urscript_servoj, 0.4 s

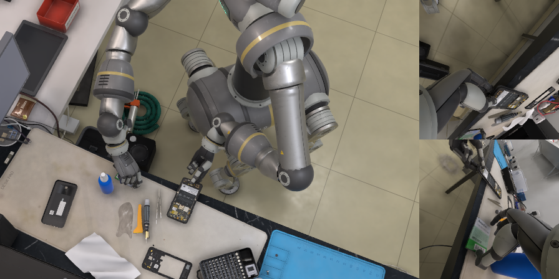R joints 77 -6 -88 52 91 -41 -74, 593 224 13, 30 14 -94, -39 92 2, 40, tips 15 4 98, 12 77 100, 5 37 62, -8 34 55, -18 32 50. L joints 29 59 -78 123 -28 -90 -62, 411 311 6, 84 54 4, -3 -2 100, 1, tips 13 -32 104, 20 -45 105, 5 -45 105, -8 -35 47, -18 -35 43. Torso joints 206. Camera 702 839 1802, -20 -33 -92, -91 40 6
servoj([1.3481, -0.1016, -1.5383, 0.9158, 1.5965, -0.7186, -1.2903]) # right
rq_move(128) # right
set_thumb([0.015, 0.004, 0.098]) # right
set_index([0.012, 0.077, 0.100]) # right
set_middle([0.005, 0.037, 0.062]) # right
set_ring([-0.008, 0.034, 0.055]) # right
set_little([-0.018, 0.032, 0.050]) # right
servoj([0.5014, 1.0269, -1.3696, 2.1466, -0.4964, -1.5766, -1.0860]) # left
rq_move(253) # left
set_thumb([0.013, -0.032, 0.104]) # left
set_index([0.020, -0.045, 0.105]) # left
set_middle([0.005, -0.045, 0.105]) # left
set_ring([-0.008, -0.035, 0.047]) # left
set_little([-0.018, -0.035, 0.043]) # left
set_torso([0.206])

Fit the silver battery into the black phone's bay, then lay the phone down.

servoj([1.3458, -0.1140, -1.5016, 0.8681, 1.6709, -0.8335, -1.4247]) # right
rq_move(111) # right
set_thumb([0.013, 0.000, 0.101]) # right
set_index([0.013, 0.078, 0.102]) # right
servoj([0.5011, 1.0273, -1.3696, 2.1469, -0.4979, -1.5773, -1.0857]) # left
rq_move(255) # left
set_thumb([0.020, -0.070, 0.077]) # left
set_index([0.014, -0.023, 0.093]) # left
set_middle([0.003, -0.025, 0.092]) # left
set_little([-0.018, -0.034, 0.044]) # left
